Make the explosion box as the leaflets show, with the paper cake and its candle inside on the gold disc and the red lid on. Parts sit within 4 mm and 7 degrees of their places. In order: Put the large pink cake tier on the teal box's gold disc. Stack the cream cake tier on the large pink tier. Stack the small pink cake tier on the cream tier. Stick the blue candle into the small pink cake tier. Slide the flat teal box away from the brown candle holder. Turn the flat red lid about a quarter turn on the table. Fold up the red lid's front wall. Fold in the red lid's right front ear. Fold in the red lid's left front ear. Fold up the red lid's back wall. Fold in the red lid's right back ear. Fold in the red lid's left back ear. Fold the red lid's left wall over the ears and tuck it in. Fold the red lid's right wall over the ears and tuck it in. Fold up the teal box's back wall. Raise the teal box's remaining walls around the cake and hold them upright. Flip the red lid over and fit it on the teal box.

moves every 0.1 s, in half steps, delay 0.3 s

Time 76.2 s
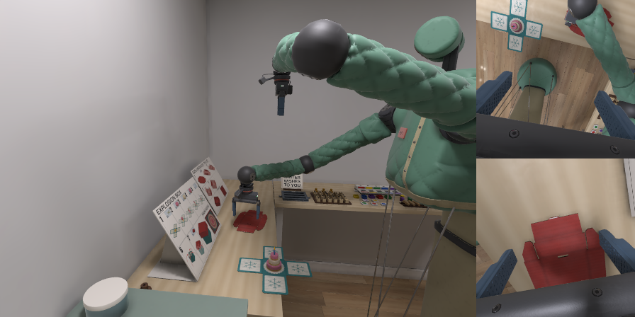C512 R510630525500600499404500529110e610579605 L546503509500600500511500599110e548464385

hold
hold
R503496497
hold
R502500499502500499495
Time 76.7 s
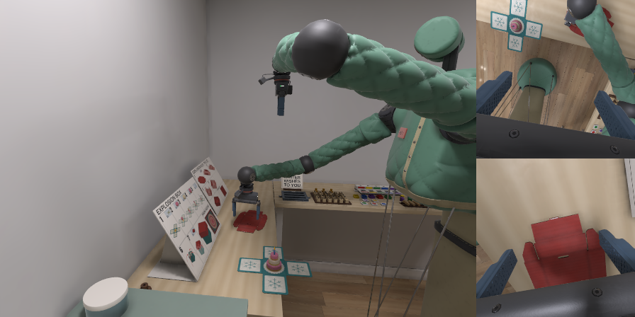C512 R510630525500600499404500529110e610579604 L546503510500600500511500599110e548464385

R502522499
R502546499
R503562500
R502560499e497514481
R502550499e496512483
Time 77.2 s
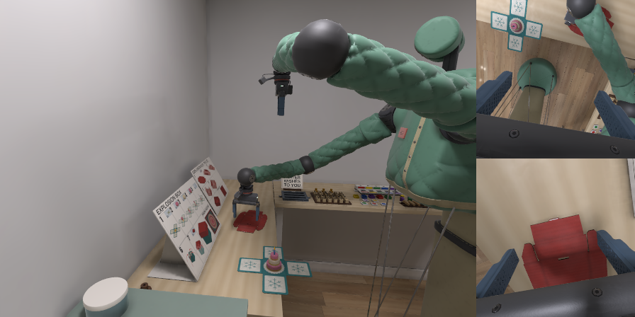C512 R511633525501600500404501529105e609579604 L546503510500600500511500599110e548464385

R502536499
R502524499
R502512499
R503504497
